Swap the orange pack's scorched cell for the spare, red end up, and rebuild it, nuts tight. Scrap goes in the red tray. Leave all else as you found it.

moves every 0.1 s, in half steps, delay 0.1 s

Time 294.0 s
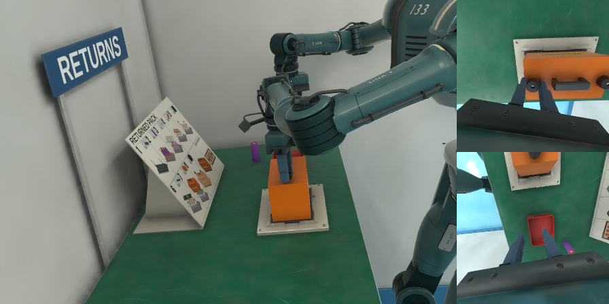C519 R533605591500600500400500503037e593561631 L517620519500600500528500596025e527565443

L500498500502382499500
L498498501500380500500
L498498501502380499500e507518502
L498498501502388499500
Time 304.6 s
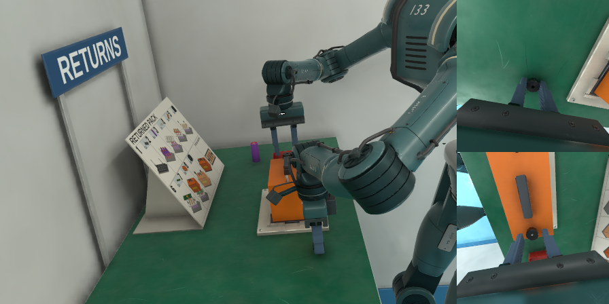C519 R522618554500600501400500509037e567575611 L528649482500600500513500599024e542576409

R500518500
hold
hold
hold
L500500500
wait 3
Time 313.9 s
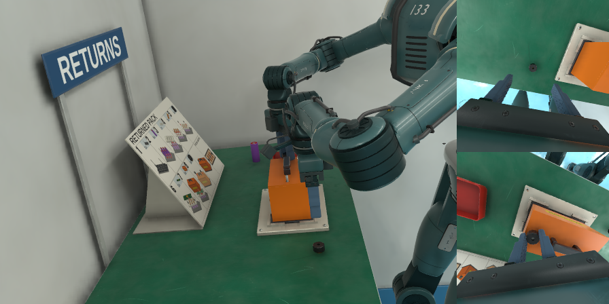C519 R523620554500600500552499415025e566567614 L528623482500600500513500599080e538565407

R498500501502380499500
R498500501502380499500
R498500501500380500500
R498500501500380500500
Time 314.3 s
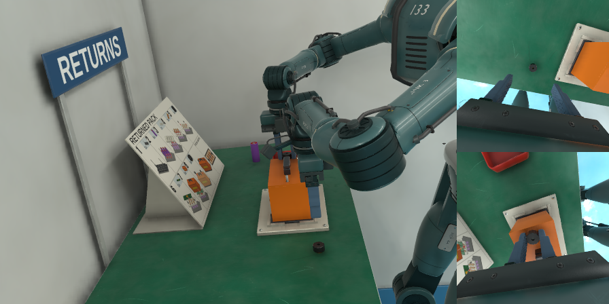C519 R523620554500600500597500476025e565564615 L528623482500600500513500599080e538565407

R498500501502380499500
R498500501502382499500
R498500501502382499500
R499500503502380499500e494480502
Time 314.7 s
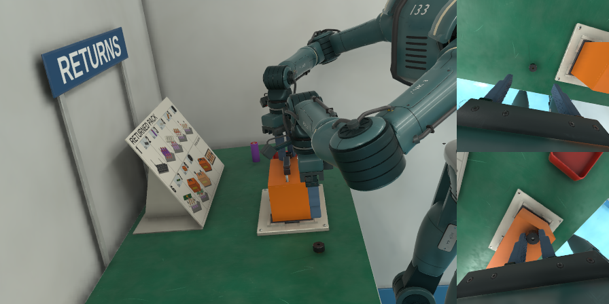C519 R523620554500600500579500561025e564561615 L528623482500600500513500599080e538565407

R499500503502380499500
R499500503502380499500
R499500503502380499500
R499500503502384499500
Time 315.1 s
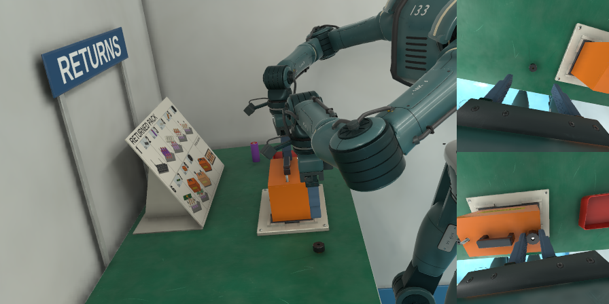C519 R523620554500600499491501600025e563557616 L528623482501600500513500599080e538565406

R499500503503420501500
R499500503503468501500
hold
hold
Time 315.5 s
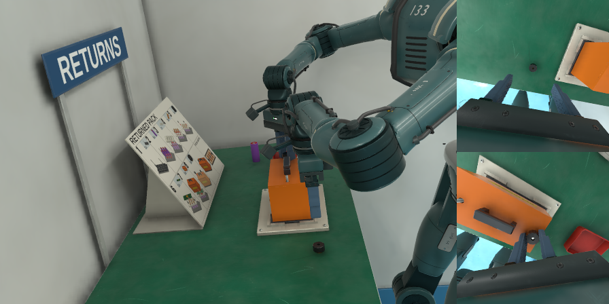C519 R523620554500600499446501584025e563556616 L528623482500600500513500599080e538565406

R499500503503550501510
R499500503503600501508
R499500503501620502500
R499500498500620500500
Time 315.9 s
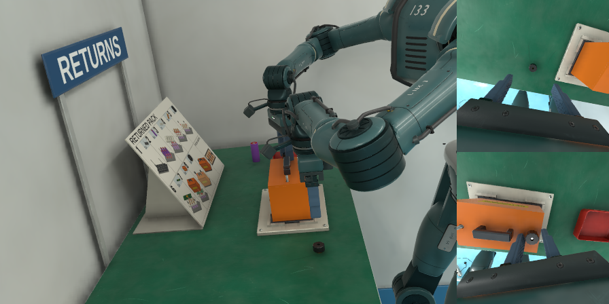C519 R523620554500600500479500598034e563557616 L528623482501600500513500599080e538565407

R502502499500620500500
R502502499500620500500e502506499
R500500500499620503500
R500500500499620503500
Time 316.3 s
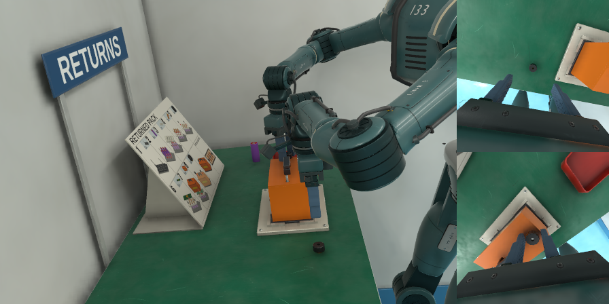C519 R523620554500600500564500577033e564559615 L528623482501600500513500599080e538565407

R500500500498620501500
R500500500498618501500
R499500498500618500500
R499500498500620500500
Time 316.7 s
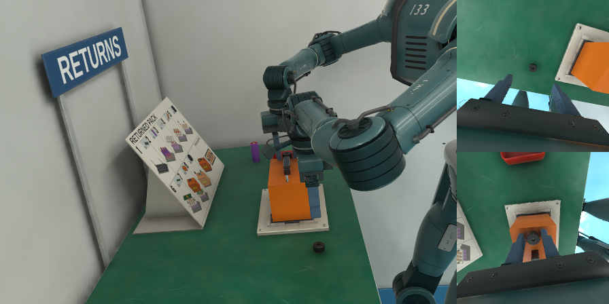C519 R523620554500600500599500487033e565562615 L528623482501600500513500599080e539565406

R500500500500620500500
R502500499498620501500
R500500500499620503500
R500500500500618500500e504512499
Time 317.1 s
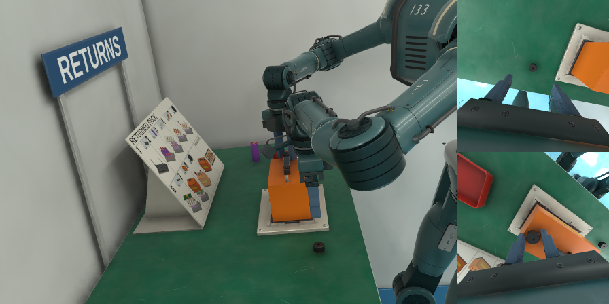C519 R523620554500600500552500414033e565566614 L528623482501600500513500599080e538565407

R500500500500618500500
R500500500500620500500
R500500500498620501500
R500500500498620501500
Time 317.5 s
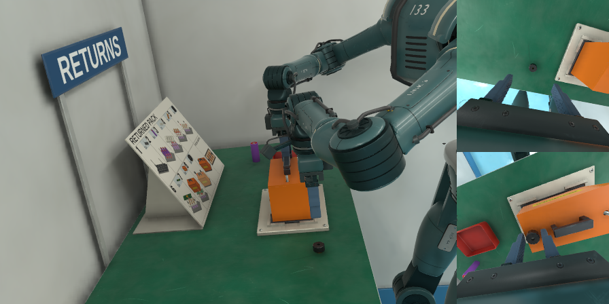C519 R523620554500600500476500403033e566569614 L528623482501600500513500599080e538565407

R500500500500620500500
R499500498500618500500
R500500500500620500500e502514495
R502500499500612500500
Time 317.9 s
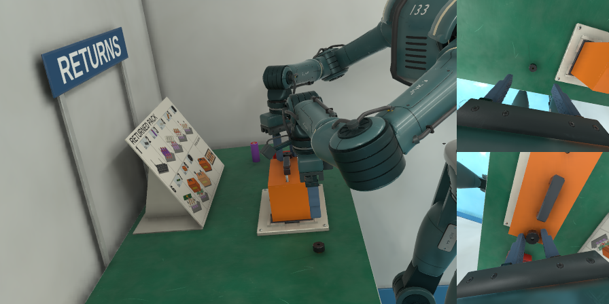C519 R523620554500600500409500458033e567574612 L528623482501600500513500599080e538565407

R500500500500570500500
R500500500500524500500
hold
hold
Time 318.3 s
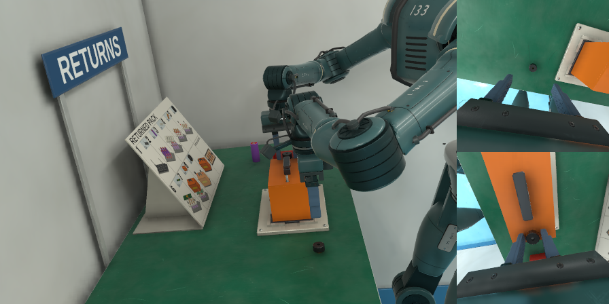C519 R523620554500600500401500510033e568576612 L528623482501600500513500599080e538565407

R500500500500500500484
hold
hold
hold
R500500500500492500500
